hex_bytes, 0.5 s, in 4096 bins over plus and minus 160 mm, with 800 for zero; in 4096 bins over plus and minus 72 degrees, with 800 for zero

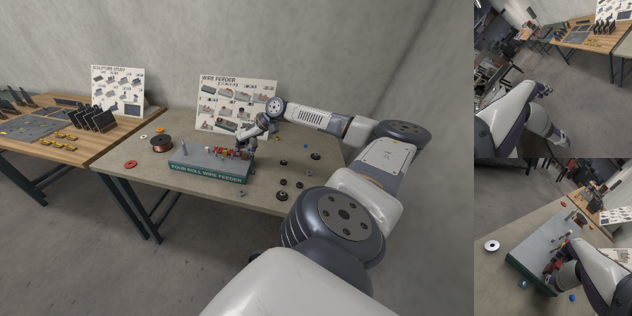R 34 433 546, -1 100 -3, -99 -1 11, 14, tips 15 28 124, 15 68 125, 7 45 63, -10 43 56, -22 42 51. L -591 -66 -114, 0 100 0, 81 0 -58, 96, tips 15 12 123, 21 -106 124, 4 -106 125, -13 -107 122, -28 -104 102. Base. Head -55 40. Camera 509, 0 64 77, 100 0 0

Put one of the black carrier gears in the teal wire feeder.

7FF7F37F4800800800CF47FE7DD80180280480E8007E58598037DC8648077E3852800800800800800800000800800800800800800800800800800800800800800800800800800800800
